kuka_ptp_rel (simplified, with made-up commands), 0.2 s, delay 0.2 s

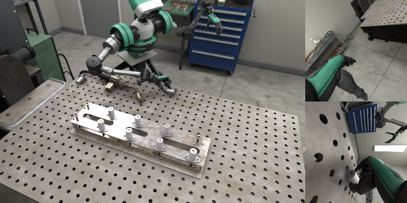R joints 52 71 -54 115 -68 43 74, 490 -156 31, 63 28 -73, -39 92 1, 25, tips 15 19 125, 15 75 126, 6 44 74, -10 41 67, -21 39 60. L joints 19 56 46 120 69 -115 4, 368 468 230, 0 0 -100, -100 0 0, 96, tips 15 12 123, 21 -106 124, 4 -106 125, -13 -107 122, -28 -104 102. Torso joints 213. Base. Camera 1273 -1040 916, -56 52 -64, 68 73 0

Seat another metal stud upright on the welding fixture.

R: GRIP(15.6)
R: SET_thumb({thumb_x 0.1, thumb_y 3.3, thumb_z 0.0})
R: SET_index({index_x 0.0, index_y 1.3, index_z -0.4})
